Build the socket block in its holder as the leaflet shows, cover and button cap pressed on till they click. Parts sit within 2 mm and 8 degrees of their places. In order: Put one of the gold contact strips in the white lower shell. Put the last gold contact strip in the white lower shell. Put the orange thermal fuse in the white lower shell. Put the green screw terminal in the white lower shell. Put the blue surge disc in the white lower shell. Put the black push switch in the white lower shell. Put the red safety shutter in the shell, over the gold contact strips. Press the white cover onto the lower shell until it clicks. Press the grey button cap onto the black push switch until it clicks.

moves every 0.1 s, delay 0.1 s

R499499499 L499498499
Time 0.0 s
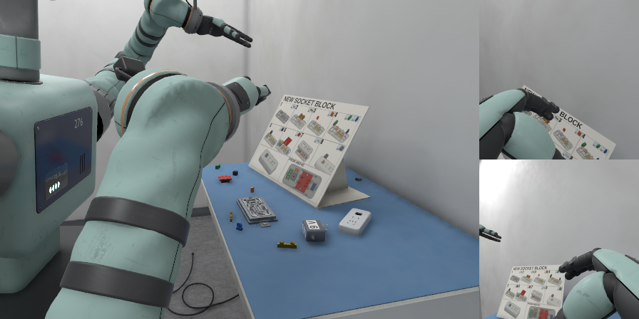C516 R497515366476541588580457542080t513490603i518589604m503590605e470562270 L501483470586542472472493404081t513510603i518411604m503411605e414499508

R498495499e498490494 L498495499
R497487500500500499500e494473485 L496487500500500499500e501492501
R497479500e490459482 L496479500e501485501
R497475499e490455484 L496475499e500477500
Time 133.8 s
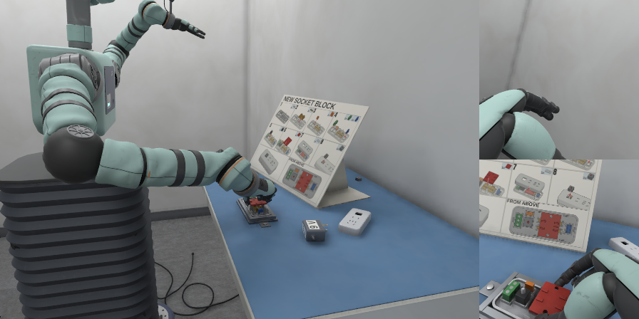C516 R511584447484579559597500526023t513514604i512563605m506537553e436533375 L456468604590542489491493401081t513510603i518411604m503411605e362483625

R499502500
R499502500
R499501500
R499500500
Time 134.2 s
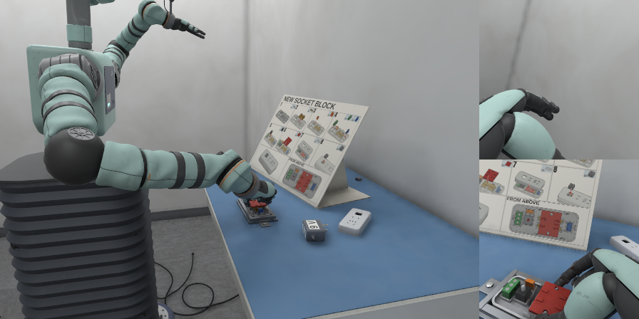C516 R511585447484579559597500526023t513514604i512563605m506537553e436534375 L456468604590542489491493401081t513510603i518411604m503411605e362483625

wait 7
Rt500506499i501494499
Rt500499500i500499500
Ri500501500
Rt500499500i500502500
Rt500498500i500502500
Rt500497500i500503500
hold
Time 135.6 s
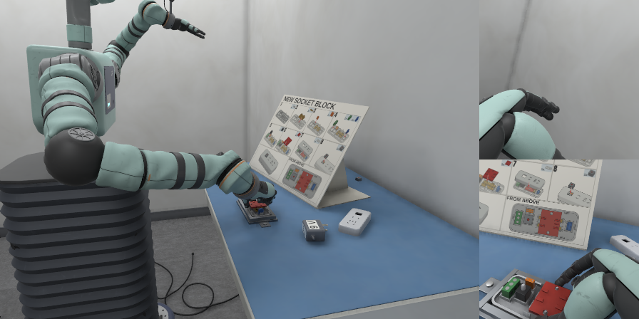C516 R511585447484579559597500526027t513512604i512565605m506537553e436534375 L456468604590542489491493401081t513510603i518411604m503411605e362483625

Ri500503500m500500503
Rm500500505
Rm500500506
R499494500m500500505
R499487500m500500504
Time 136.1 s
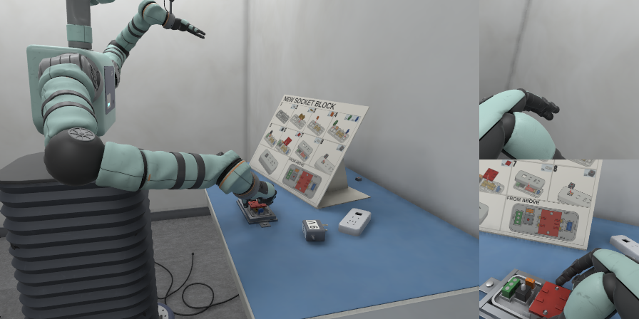C516 R511585447484579559597500526030t513510604i512568605m506537558e436534375 L456468604590542489491493401081t513510603i518411604m503411605e362483625

R500484496m500500503
R502485488
R502489487
R500494493
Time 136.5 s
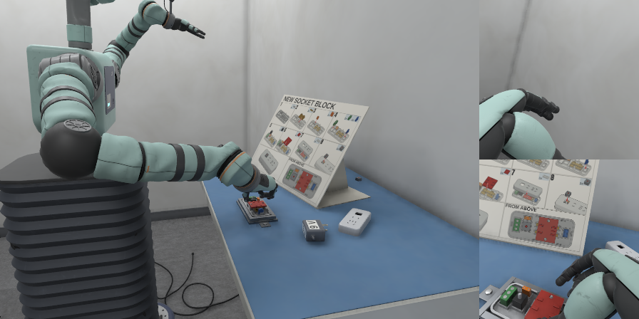C516 R512580445484579559597500526030t513510604i512569605m505537562e436530373 L456468604590542489491493401081t513510603i518411604m503411605e362483625

hold
R499499500
hold
R501494499499502500500t500495500i500506500
R505487497498505499500t500493500i500508500
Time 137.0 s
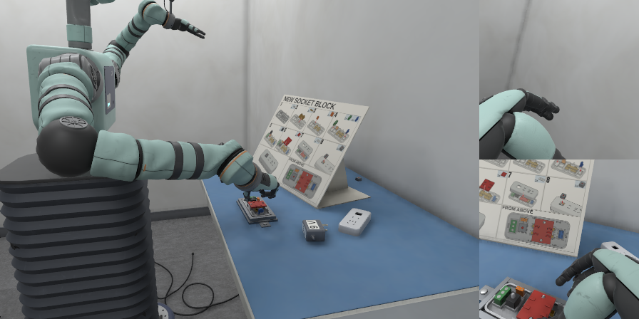C516 R512579443484579559597500526030t513510604i512569605m505537562e436529373 L456468604590542489491493401081t513510603i518411604m503411605e362483625

R513485495497509499500
R522488492496513499500
R527492489495515499500e512497505
R528495489494516500500e512504507
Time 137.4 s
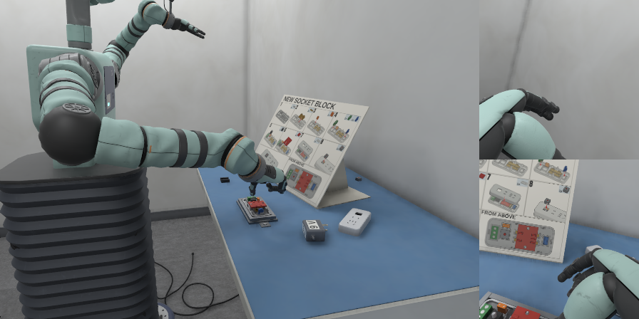C516 R519574441493582557599500513040t513503604i512576605m505537562e438524373 L456468604590542489491493401081t513510603i518411604m503411605e362483625

R528497489494516500500
R528498489494516500500
R527500489493517500500
R527501489493517501500
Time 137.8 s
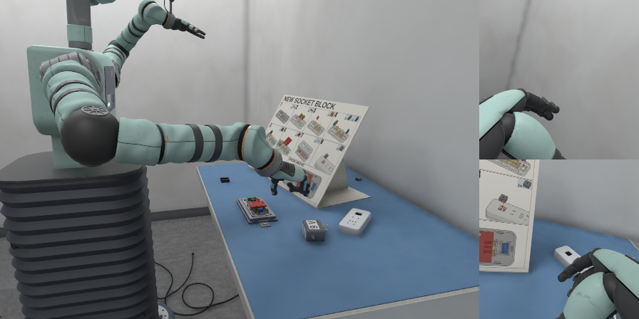C516 R532573436505586550599500489041t513503604i512576605m505537562e444526377 L456468604590542489491493401081t513510603i518411604m503411605e362483625

R528503490494517501500
R528506490494516501500
R527508490494516502500
R527510490495516503500
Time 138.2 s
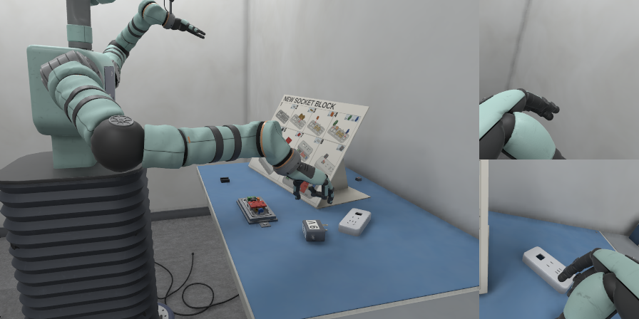C516 R545575431515591539593500465041t513503604i512576605m505537562e452531384 L456468604590542489491493401081t513510603i518411604m503411605e362483625

R524511491495514502500
R519510492496510502500
R512507495497506501500
R504503498498503500500
